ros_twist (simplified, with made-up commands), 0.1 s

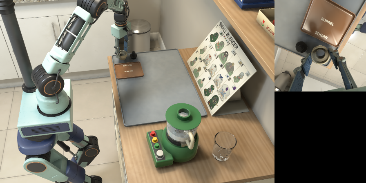R 380 391 66, 0 0 -100, -75 -66 0, 56. Base. Camera 246 -964 1080, 12 71 -70, 99 -16 0

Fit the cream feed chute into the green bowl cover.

twist: {linear: {x: 0.058, y: -0.219, z: 0.119}, angular: {x: 0.00, y: 0.00, z: 0.00}}
gripper: {position: 0.047}
cmd_vel: {linear: {x: 0.000, y: 0.000}, angular: {z: 0.00}}
